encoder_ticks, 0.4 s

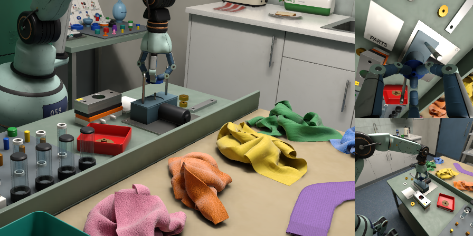R joints 18 23 78 4 68 -8, 517 -162 117, 0 0 -100, 98 -19 0, 12, tips 0 -14 132, 12 7 132, -12 7 132. Torso joints 148. Base. Camera 1171 -1480 570, -37 86 -36, 91 42 6
2250,2312,2935,2088,2820,1958,12,0,-14,132,12,7,132,-12,7,132,148,0,0,2048

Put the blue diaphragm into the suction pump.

2247,2333,2953,2089,2776,1957,0,0,-11,130,7,4,129,-8,5,130,148,0,0,2048
